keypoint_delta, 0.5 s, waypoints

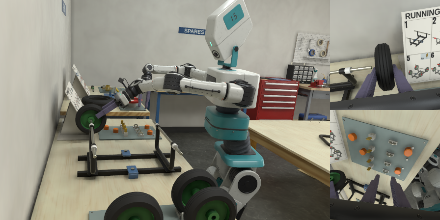R -109 375 1745, -4 82 -57, 92 25 30, 34. L -317 374 1447, -79 58 -22, -27 -1 96, 44. Base. Camera 533, 2 22 98, 100 -8 0

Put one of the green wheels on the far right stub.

R500500500 L510499462503498490497498509 B500500500
